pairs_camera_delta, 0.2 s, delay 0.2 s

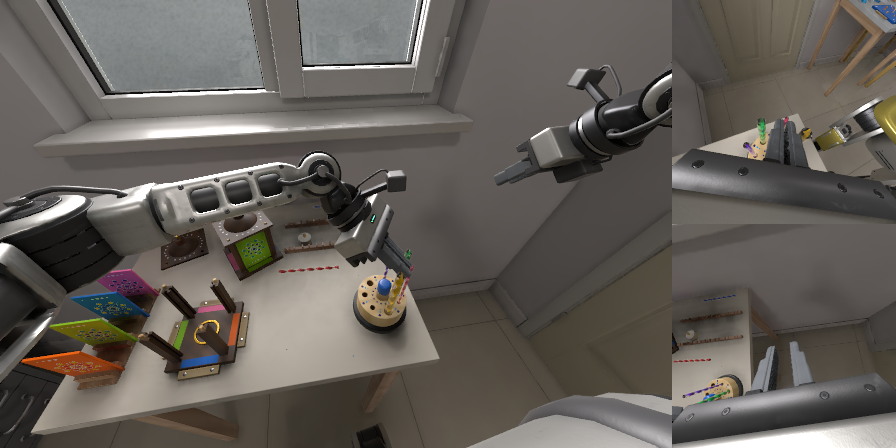R 319 -86 413, -13 22 97, 97 -16 17, 18. L 114 74 378, 68 69 25, -40 64 -66, 3. Base. Camera 472, 0 -73 -68

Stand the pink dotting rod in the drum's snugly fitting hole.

R: position x=+0 y=+0 z=+0 | L: position x=+0 y=-1 z=+0 rotation rx=+0.0 ry=-0.7 rz=+0.0 grip=+15
